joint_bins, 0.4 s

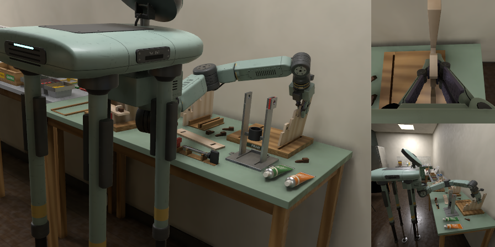R joints -15 102 78 86 111 97 -66, 836 -249 150, 53 8 -84, -1 -100 -10, 8. Torso joints 618. Base. Camera -752 -865 594, 76 58 -31, 62 -78 6

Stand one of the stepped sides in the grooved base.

128 126 130 129 128 127 127 0 128 128 128 128
